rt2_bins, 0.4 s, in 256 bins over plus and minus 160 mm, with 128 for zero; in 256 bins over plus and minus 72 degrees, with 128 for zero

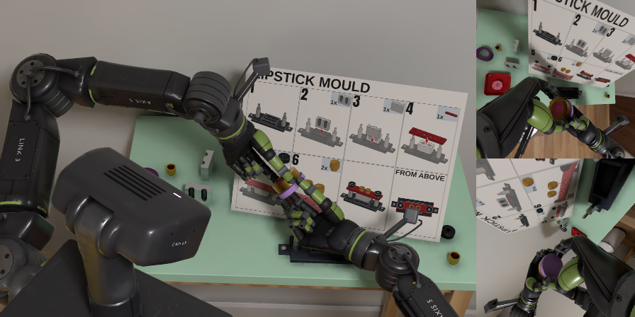R 431 -72 201, 4 82 58, 25 55 -80, 50, tips 17 13 125, 23 78 125, 6 77 125, -10 43 56, -22 42 51. L 435 -49 218, -2 -80 -60, -56 -49 67, 56, tips 15 -11 125, 24 -82 126, 6 -83 125, -10 -40 66, -21 -39 59. Base. Camera -402 -402 1152, 63 33 -70, 48 -88 2

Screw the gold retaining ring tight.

0 128 128 128 128 128 128 163 128 128 128 128 128 128 128 128 128 128 128 128 128 128 128 128 127 127 133 160 153 160 128 129 128 128 129 128 128 129 128 128 128 128 128 128 128 128 128 128
